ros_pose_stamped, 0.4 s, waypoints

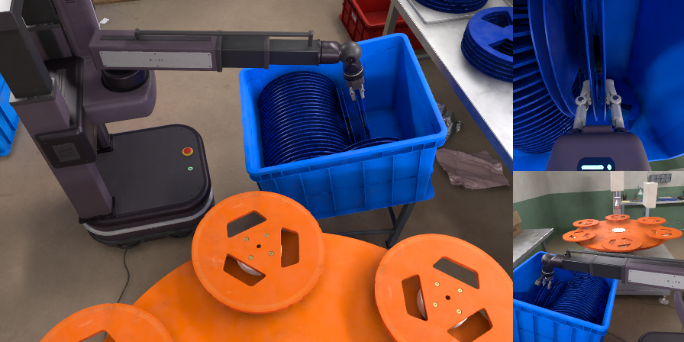R 832 -192 699, 29 -6 -96, 95 -14 29, 17. Camera 242 -1259 1809, 12 59 -80, 98 -21 -1
pose: {position: {x: 0.8318, y: -0.1923, z: 0.6987}, orientation: {x: 0.748, y: 0.646, z: 0.090, w: 0.118}}
gripper: {position: 0.0167}

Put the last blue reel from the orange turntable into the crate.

pose: {position: {x: 0.8321, y: -0.1925, z: 0.6923}, orientation: {x: 0.748, y: 0.646, z: 0.091, w: 0.119}}
gripper: {position: 0.0001}
